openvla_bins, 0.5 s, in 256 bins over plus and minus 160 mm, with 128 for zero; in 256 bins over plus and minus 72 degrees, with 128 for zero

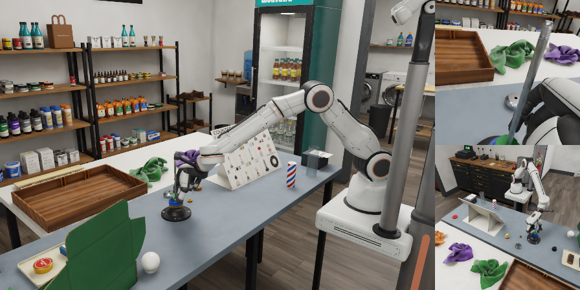R -170 213 1380, -41 89 21, -21 -31 93, 29, tips 24 32 155, 24 100 157, 9 63 96, -14 57 85, -32 57 76. Base. Camera 714, 1 -95 -32

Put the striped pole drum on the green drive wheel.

145 103 128 128 133 129 55 127 127 128 127 129 128 128 127 135 128 128 131 129 127 131 128 128 128
